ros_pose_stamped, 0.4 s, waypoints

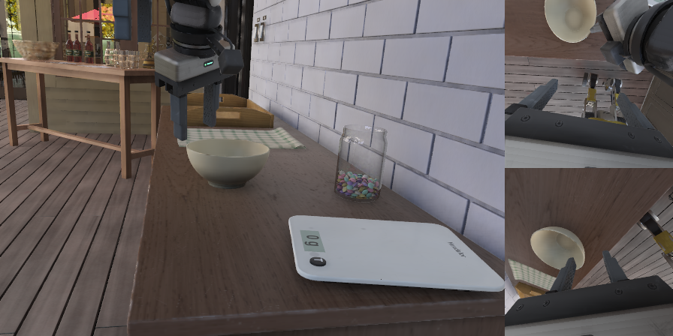R 438 199 123, -3 36 -93, -64 -73 -26, 50. L 344 210 253, 0 0 -100, 0 -100 0, 110. Camera 513 -442 232, 2 96 -26, 100 -1 6
right_pose: {position: {x: 0.4381, y: 0.1987, z: 0.1232}, orientation: {x: -0.926, y: 0.331, z: 0.076, w: 0.165}}
right_gripper: {position: 0.0503}
left_pose: {position: {x: 0.3443, y: 0.2105, z: 0.2526}, orientation: {x: -1.000, y: 0.000, z: 0.000, w: 0.000}}
left_gripper: {position: 0.1100}

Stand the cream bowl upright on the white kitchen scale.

right_pose: {position: {x: 0.4344, y: 0.2271, z: 0.1029}, orientation: {x: -0.907, y: 0.368, z: 0.083, w: 0.188}}
left_pose: {position: {x: 0.3442, y: 0.2105, z: 0.2527}, orientation: {x: -1.000, y: 0.000, z: 0.000, w: 0.000}}
